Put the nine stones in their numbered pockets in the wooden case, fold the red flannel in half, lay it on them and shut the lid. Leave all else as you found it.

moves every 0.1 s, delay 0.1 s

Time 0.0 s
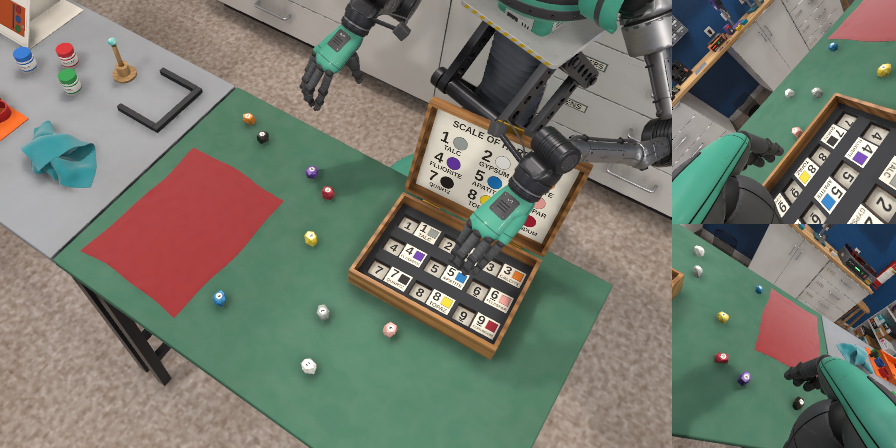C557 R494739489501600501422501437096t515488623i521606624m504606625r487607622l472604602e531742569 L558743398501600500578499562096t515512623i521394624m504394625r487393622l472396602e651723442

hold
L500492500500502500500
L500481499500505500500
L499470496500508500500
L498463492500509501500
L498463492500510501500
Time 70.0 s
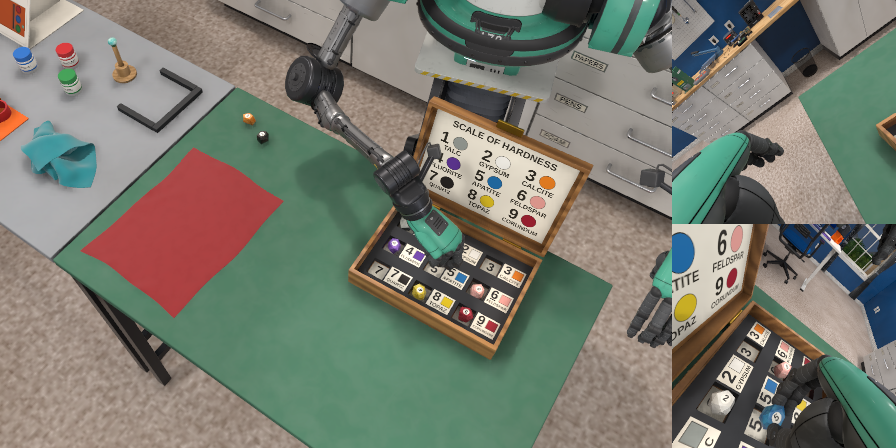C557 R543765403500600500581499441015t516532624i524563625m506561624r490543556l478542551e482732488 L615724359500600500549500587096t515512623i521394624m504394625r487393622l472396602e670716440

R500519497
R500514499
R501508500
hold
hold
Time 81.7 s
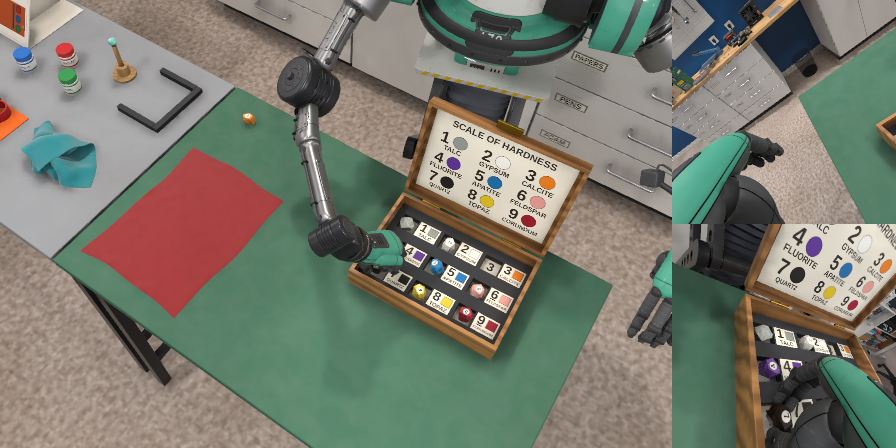C557 R514772403500600500592500540023t515528624i524566625m506566625r490542556l478542551e480718471 L615724359500600500549500587096t515512623i521394624m504394625r487393622l472396602e670716440

Rt500488500i500511500m500511500r500500503l500498504
Rt500486500i500514500m500513500r500499503l500499503
Rt501487500i500512500m500512500r500499507l501498506
Rt501492500i500508500m501508500l501499504
Rt500493500l500500503
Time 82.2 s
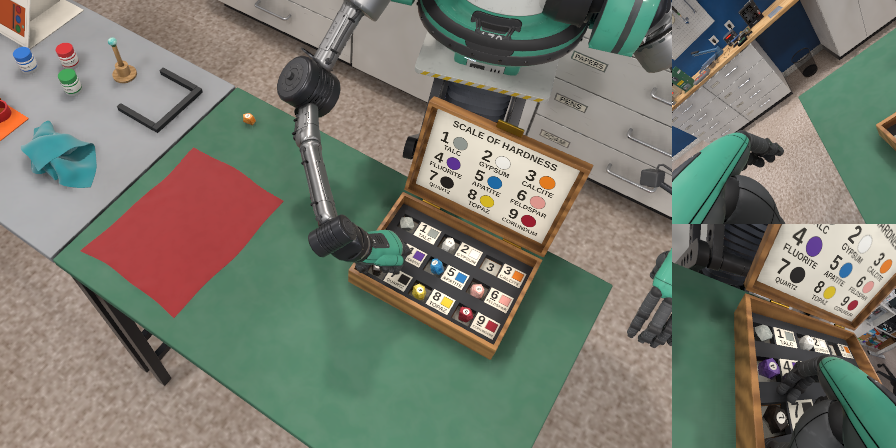C557 R514772403500600500592500540049t516516624i524581625m506580625r490541562l478539556e480718471 L615724359500600500549500587096t515512623i521394624m504394625r487393622l472396602e670716440

Ri500504500m501504500r500500503l500500503
R498500500t499500500i500500501m500501500
R498499500t499507499i500496500m500497500r500500501l501500501
R498495500t500513499i499492500m499493500r500500497l501500497
R499491500t500514498i499491499m499493499
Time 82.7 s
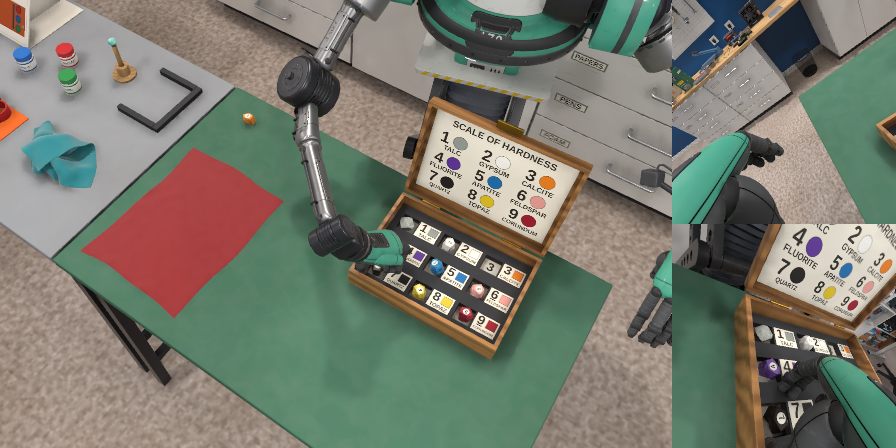C557 R514772403500600500592500540047t516519624i524581625m507581625r490541565l479539559e480718471 L615724359500600500549500587096t515512623i521394624m504394625r487393622l472396602e670716440

R496482505501498502500t499494501i500498500m500498500r500499500l501500500
R491475512501496505500m500500501r500500502l500500502
R482473524502495508500r500500502
R473478535502496509500r500500502l500500501e470490523
R467485542503498509500l500500501e463485530
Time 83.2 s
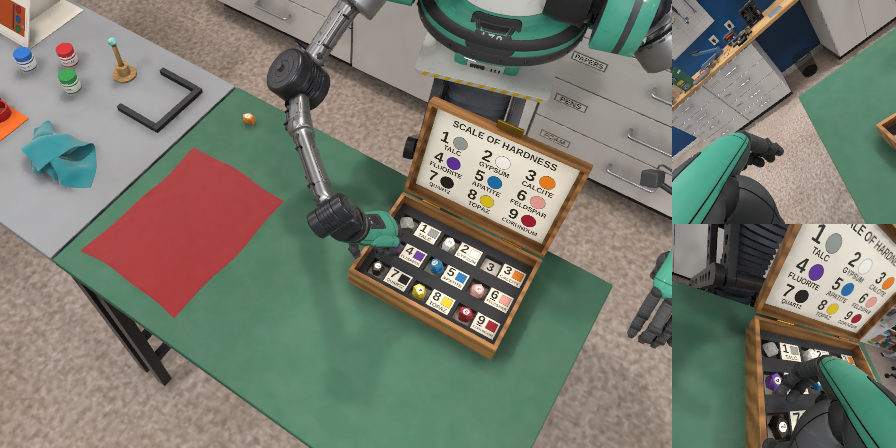C557 R508762410492600501589507545046t515517624i523577625m506577625r490540565l479539559e475716473 L615724359500600500549500587096t515512623i521394624m504394625r487393622l472396602e670716440

R465490545504499509500e465485534
R465494545504500508500e470488537
R464496545504501506500
R464498546504502505500
R464499546504503504500
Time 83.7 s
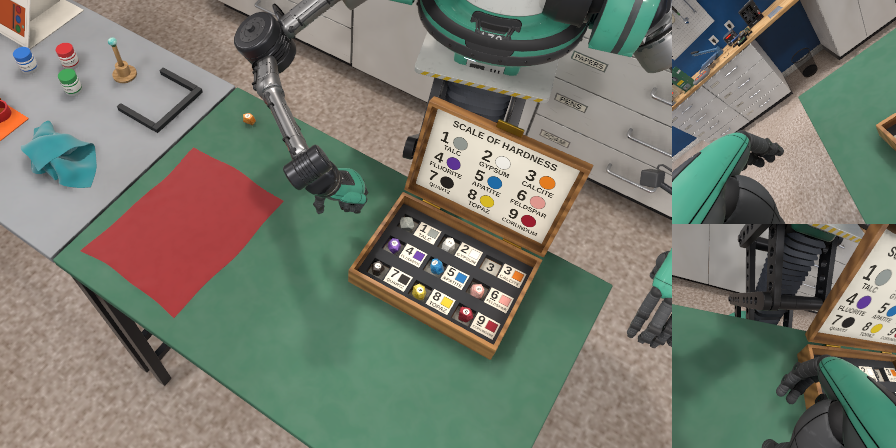C557 R490757432479598505587517546046t515516624i523577625m506577625r490540566l479539560e459710491 L615724359500600500549500587096t515512623i521394624m504394625r487393622l472396602e670716440

R464500546503504503500
R464501546503505503500
R465502546504507502500
R465502546504508500500
R465502546503509499500
